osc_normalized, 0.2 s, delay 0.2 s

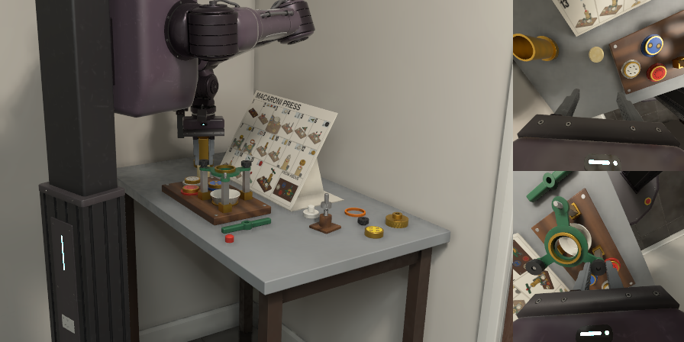R 335 66 135, 0 0 -100, -74 68 0, 27. L 456 282 162, 0 0 -100, -71 -71 0, 70. Base. Camera -910 -1163 630, 74 61 -29, 64 -76 2

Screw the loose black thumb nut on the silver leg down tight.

[0.000, -0.001, -0.002, 0.009, -0.009, -0.599, 0.99, 0.000, 0.000, 0.000, 0.000, 0.000, 0.000, -0.27, 0.000, 0.000, 0.000]
